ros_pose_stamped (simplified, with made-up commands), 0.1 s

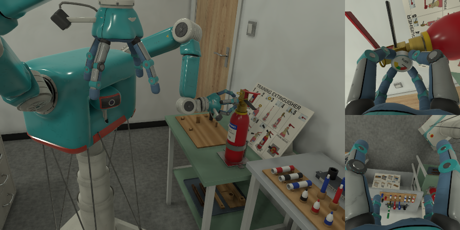R 421 -370 538, 0 0 -100, 0 100 0, 126, tips 0 -73 123, 72 0 123, 0 72 123, -72 0 123. L 544 274 294, 76 64 1, 31 -35 -88, 31, tips 0 22 122, 23 0 122, 0 -22 123, -21 0 123. Base. Camera 682 -753 683, -34 84 -42, 92 39 4
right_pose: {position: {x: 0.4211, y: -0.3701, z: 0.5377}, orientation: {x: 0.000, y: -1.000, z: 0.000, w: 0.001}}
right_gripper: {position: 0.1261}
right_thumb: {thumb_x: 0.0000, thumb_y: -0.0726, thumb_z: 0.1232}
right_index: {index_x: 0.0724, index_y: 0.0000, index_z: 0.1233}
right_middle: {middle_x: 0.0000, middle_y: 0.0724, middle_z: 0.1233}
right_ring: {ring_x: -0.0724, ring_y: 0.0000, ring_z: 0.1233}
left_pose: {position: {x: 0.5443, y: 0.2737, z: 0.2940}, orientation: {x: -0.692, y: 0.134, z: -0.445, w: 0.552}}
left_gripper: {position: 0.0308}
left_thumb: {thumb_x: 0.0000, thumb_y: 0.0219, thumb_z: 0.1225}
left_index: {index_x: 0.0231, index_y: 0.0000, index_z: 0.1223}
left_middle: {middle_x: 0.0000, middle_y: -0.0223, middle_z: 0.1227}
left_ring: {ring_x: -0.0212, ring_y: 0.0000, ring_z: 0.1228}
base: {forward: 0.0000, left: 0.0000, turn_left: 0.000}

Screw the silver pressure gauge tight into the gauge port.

right_pose: {position: {x: 0.4205, y: -0.3702, z: 0.5379}, orientation: {x: 0.000, y: -1.000, z: 0.000, w: 0.000}}
right_middle: {middle_x: 0.0000, middle_y: 0.0723, middle_z: 0.1233}
right_ring: {ring_x: -0.0723, ring_y: 0.0000, ring_z: 0.1233}
left_pose: {position: {x: 0.5443, y: 0.2733, z: 0.2945}, orientation: {x: -0.643, y: 0.291, z: -0.307, w: 0.639}}
left_gripper: {position: 0.0149}
left_thumb: {thumb_x: 0.0000, thumb_y: 0.0098, thumb_z: 0.1167}
left_index: {index_x: 0.0048, index_y: 0.0000, index_z: 0.1136}
left_middle: {middle_x: 0.0000, middle_y: -0.0039, middle_z: 0.1130}
left_ring: {ring_x: -0.0028, ring_y: 0.0000, ring_z: 0.1131}
